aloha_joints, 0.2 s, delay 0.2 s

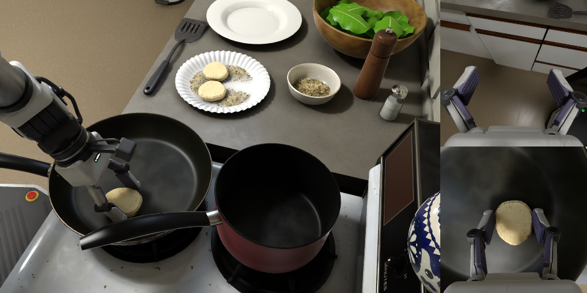R joints 121 56 121 -153 -42 -42, 427 -514 57, 34 -28 -90, -65 -76 0, 55. L joints 132 32 119 133 -31 -17, 594 295 221, 69 -38 -62, -54 -84 -8, 96. Torso joints 845. Camera 382 -922 647, 32 56 -76, 88 -48 2
[2.298, 0.551, 2.084, 2.322, -0.544, -0.291, 1.00, 2.118, 0.981, 2.105, -2.668, -0.738, -0.735, 0.58, 0.845]

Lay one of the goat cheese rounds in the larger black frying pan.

[2.299, 0.552, 2.085, 2.324, -0.544, -0.294, 1.00, 2.104, 0.973, 2.100, -2.680, -0.735, -0.715, 0.56, 0.845]
